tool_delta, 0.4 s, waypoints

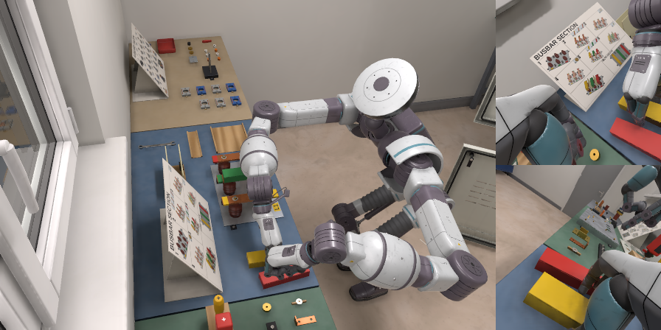R 103 1235 912, 1 100 -9, 18 -9 -98, 41, tips 21 16 153, 22 100 155, 9 54 92. L 119 1097 733, 0 100 0, 98 0 -22, 0, tips 30 -55 100, 26 -59 154, 8 -55 93. Base. Camera 1262, 1 66 75, 100 -2 0

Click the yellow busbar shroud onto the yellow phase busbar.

R500500499500500501493t500505500i500495500m500500500 L500499500501501499500t501500500i500500500m500500500 B500500500
